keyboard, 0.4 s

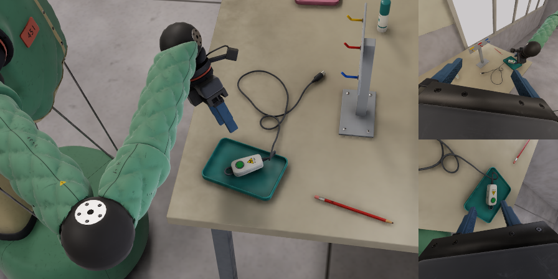R -72 1201 963, 39 84 -37, 38 -52 -77, 54. L -95 883 1390, 54 33 -77, -84 29 -46, 110. Camera 1312, -7 79 61, 100 9 0

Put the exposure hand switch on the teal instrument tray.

R> a12 r17 w3 i3 j3 L> s1
